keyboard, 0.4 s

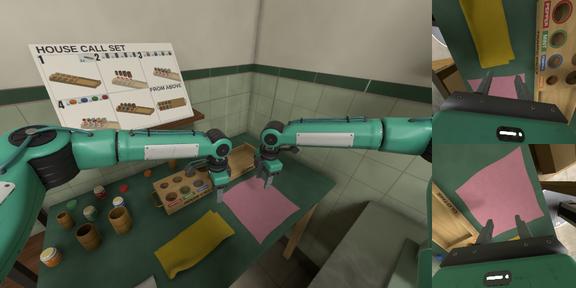R 184 467 471, -1 100 1, 29 1 -96, 50. L 2 466 408, 0 100 -1, -29 1 96, 50. Base. Head -15 32. Camera 1426, 0 53 85, 100 0 0

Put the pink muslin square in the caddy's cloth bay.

B 72 -4 -8.0
